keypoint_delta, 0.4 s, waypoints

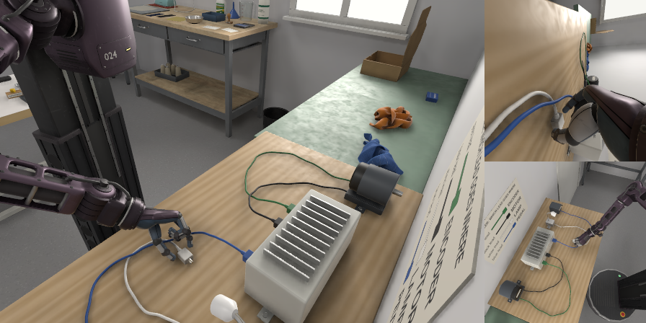R -118 517 379, 50 73 -48, 69 0 72, 19, tips 13 17 104, 13 62 105, 5 37 62, -8 34 55, -18 33 50. Camera 537, 2 59 80, 100 -3 0

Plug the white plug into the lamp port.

R504508496506501507494501495t499506500i499495500m500500500r500500499l500500500
